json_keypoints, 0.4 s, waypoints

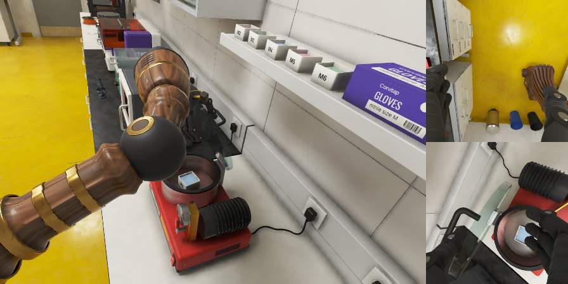R 400 -793 383, -16 -56 -81, -54 74 -40, 80, tips 0 -51 145, 23 48 147, 0 48 147, -23 48 147. L 508 687 480, 0 0 -100, 0 -100 0, 126, tips 0 76 145, 23 -74 147, 0 -74 147, -23 -74 147. Camera -199 -504 790, 72 -39 -57, -40 -91 11
{"right": {"points": [419.5, -726.3, 480.3, 427.6, -830.2, 402.5, 372.9, -756.0, 362.6], "thumb": [0.0, -50.6, 145.0], "index": [23.0, 47.5, 146.5], "middle": [0.0, 47.5, 146.6], "ring": [-23.0, 47.6, 146.6]}, "left": {"points": [507.5, 686.9, 599.7, 507.6, 614.0, 479.6, 507.6, 760.1, 479.8], "thumb": [0.0, 75.8, 144.9], "index": [23.0, -74.1, 146.5], "middle": [0.0, -74.1, 146.5], "ring": [-23.0, -74.1, 146.5]}}

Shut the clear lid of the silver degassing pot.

{"right": {"points": [442.3, -635.5, 425.9, 438.2, -737.7, 346.8, 370.6, -672.8, 325.0], "thumb": [0.0, -45.6, 145.0], "index": [23.0, 47.3, 146.5], "middle": [0.0, 48.3, 146.6], "ring": [-23.0, 48.4, 146.6]}, "left": {"points": [508.3, 687.7, 599.2, 508.4, 614.7, 479.1, 508.3, 760.8, 479.2]}}
